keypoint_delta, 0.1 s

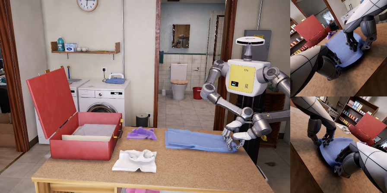R 599 713 1450, -15 98 -11, -94 -18 -30, 15, tips 17 40 132, 24 70 135, 6 72 135, -11 70 132. L 587 713 1340, -15 98 11, 91 18 -37, 3, tips 19 -48 129, 24 -65 133, 6 -69 133, -11 -69 131. Base. Camera 729, 0 27 96, 100 -1 0

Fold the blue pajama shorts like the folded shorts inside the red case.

R502505500483496495510501504t503530485i498479492m500488496r500497500 L501503499494498503502499500t502479488i499516494m500509497r500502500
